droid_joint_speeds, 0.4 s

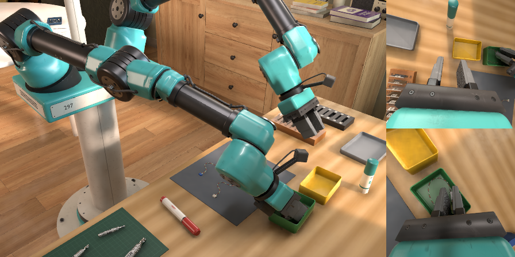R joints -9 89 19 16 40 100, 941 -5 779, 50 53 -69, 86 -37 34, 11. L joints 0 57 69 117 -18 49, 851 186 870, 69 4 -73, 5 -100 0, 31. Camera 1194 -562 1367, -61 57 -54, 68 73 0

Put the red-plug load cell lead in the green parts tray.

[-0.01, -0.10, 0.15, 0.01, -0.05, 0.00, 0.86, 0.00, 0.00, 0.00, 0.00, 0.00, 0.00, 0.67]
